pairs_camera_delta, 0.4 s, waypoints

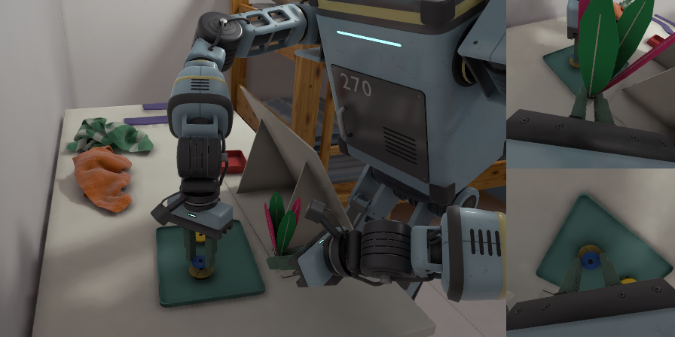R -99 168 794, -5 90 44, -88 -24 40, 32. L 44 159 733, -69 22 69, 62 -33 71, 13. Base. Camera 549, 4 -90 -44

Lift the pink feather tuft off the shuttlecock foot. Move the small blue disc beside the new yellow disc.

R: position x=-3 y=-20 z=+22 rotation rx=+0.0 ry=+0.0 rz=-0.1 grip=-3 | L: grip=-13 | base forward=+0 left=+0 turn_left=+0.0
